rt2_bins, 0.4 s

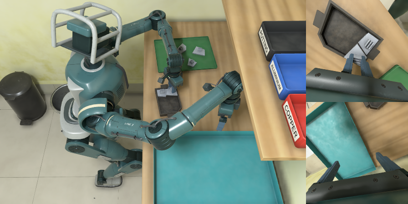R 531 -269 259, 0 0 -100, 35 94 0, 110. L 387 37 50, -1 -1 -100, -40 92 -1, 22. Base. Camera 210 -811 1183, 5 56 -82, 100 -9 0

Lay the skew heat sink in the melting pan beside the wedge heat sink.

0 128 128 128 128 128 128 0 129 128 117 128 128 128 254 128 128 128
